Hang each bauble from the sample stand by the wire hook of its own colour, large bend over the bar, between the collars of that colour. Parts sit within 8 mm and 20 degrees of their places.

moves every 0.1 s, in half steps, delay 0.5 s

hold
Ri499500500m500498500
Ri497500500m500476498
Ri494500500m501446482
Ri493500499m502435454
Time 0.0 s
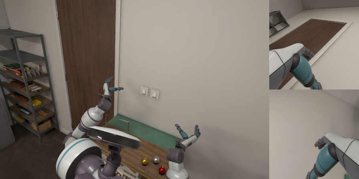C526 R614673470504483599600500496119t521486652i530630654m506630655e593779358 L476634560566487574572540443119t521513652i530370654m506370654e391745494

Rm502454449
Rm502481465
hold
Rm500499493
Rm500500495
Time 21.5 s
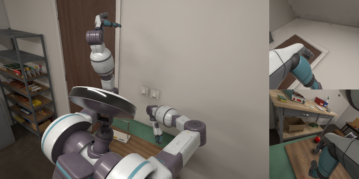C526 R570724484508600501512500401016t524533633i526584635m508554593e601638415 L469506536566488575572541444119t521514652i530370654m506370654e468636510

R500478500
R500454500e503470498
R500428500e499432498
R499414498e497420495 L499500498
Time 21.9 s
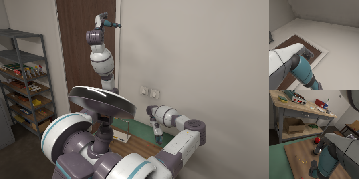C526 R570724483508600500512499401016t524533633i526584635m508554593e600637416 L469506536566488575572541444119t521514652i530370654m506370654e468636509

R500406500e499434491
R500414500e499448491
R500432500e492444496
R501448502e487442499
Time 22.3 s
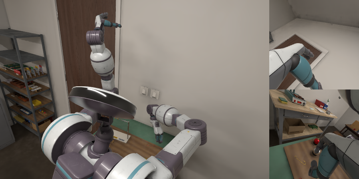C526 R570719484508600500512499401016t524533633i526584635m508554593e601634415 L469506536566488574572541444119t521514652i530370654m506370654e468636510

R500472500e490462499
R500490500
hold
hold
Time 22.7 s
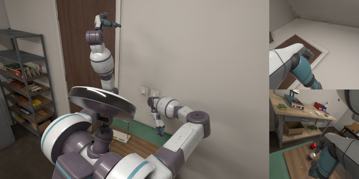C526 R570701483508600500512499401016t524533633i526584635m508554593e601620414 L469506536566488574572541444119t521514652i530370654m506370654e468636510

hold
hold
hold
B500502501
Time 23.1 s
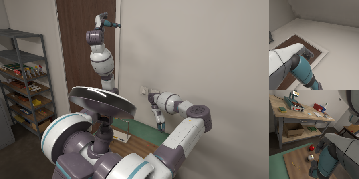C526 R570694483508600500512499401016t524533633i526584635m508554593e599612413 L469506536566488575572541444119t521514652i530370654m506370654e468636510

B499505501
B499507500
B499509500
B498512501
B498514501
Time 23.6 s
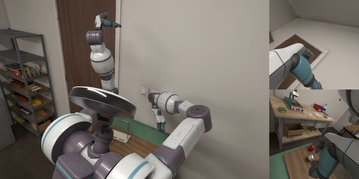C526 R570694483508600500512499401016t524533633i526584635m508554593e599612413 L469506536566488574572541444119t521514652i530370654m506370654e468636510

B497516501
B497518501
B497520501
B497523501
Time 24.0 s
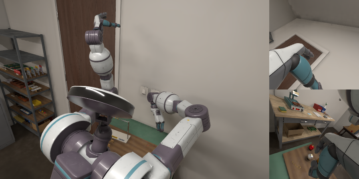C526 R567694485508600500512499401016t524533633i526584635m508554593e595612416 L466506537565488575572541444119t521514652i530370654m506370654e464636512

B496525502
R498500501 B496526502
B496528502
B496530502
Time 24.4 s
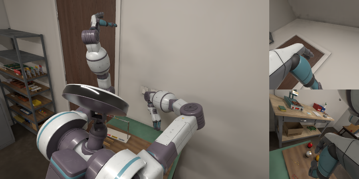C526 R560694489508600500513499401016t524533633i526584635m508554593e588612420 L459506541565488575572541444119t521514652i530370654m506370654e457636515

B495532502
B495533502
B495534502
B494535502
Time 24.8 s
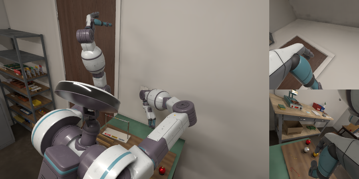C526 R550694495508600500513499401016t524533633i526584635m508554593e578612426 L449506546565488575572541444119t521514652i530370654m506370654e447636521

B494537502
B494538503
B494539503
B494540503
